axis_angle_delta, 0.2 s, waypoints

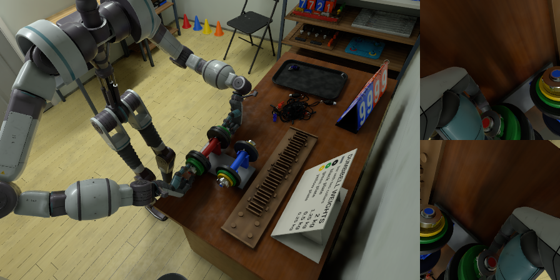R 456 -86 89, 1 100 1, 23 1 -97, 25, tips 20 26 153, 22 89 154, 9 54 81. L 458 212 88, 0 -100 1, -13 1 99, 26, tips 21 -25 153, 22 -88 154, 9 -54 81. Base. Camera 990 -549 1090, -42 50 -75, 82 56 -9

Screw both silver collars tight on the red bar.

right position: 0.0 0.0 -0.1; rotation: -0.05 1.00 0.05 4.7; gripper: 1.1; thumb: 0.5 4.0 -1.3; index: 0.6 -3.7 -1.3; middle: 0.0 0.1 -0.2
left position: 0.0 0.1 -0.1; rotation: 0.05 -1.00 0.08 4.7; gripper: 1.2; thumb: 0.5 -4.0 -1.2; index: 0.6 3.5 -1.2; middle: 0.0 -0.1 -0.1
base: 0.0 0.0 0.0
